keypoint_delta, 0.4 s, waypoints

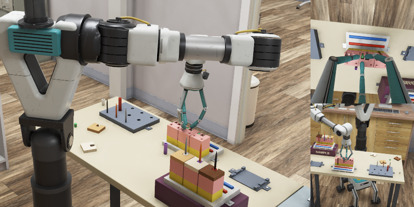R 138 803 1539, -5 100 -4, 35 -2 -94, 19, tips 0 -16 199, 14 8 199, -14 8 200. Base. Camera 902, 1 42 91, 100 -3 0

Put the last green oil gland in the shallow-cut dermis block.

R370481544500501507503501498t500500500i500500500m500500500 B500500500
